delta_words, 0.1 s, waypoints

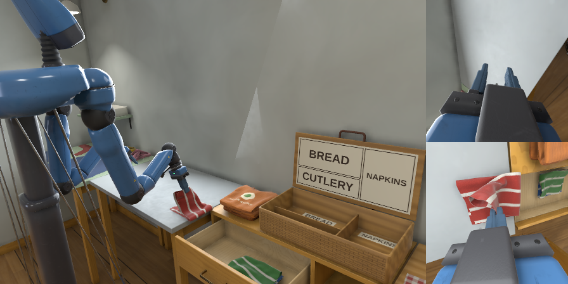R -183 639 1420, 30 95 -8, 67 -27 -69, 3. L -504 567 1649, 41 83 39, -60 56 -57, 40. Base. Camera 1547, -2 27 96, 100 7 0

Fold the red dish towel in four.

R right 11 up 6 near 13 tipaway 6 tipleft 4 close 2 L right 0 close 1 B500500500
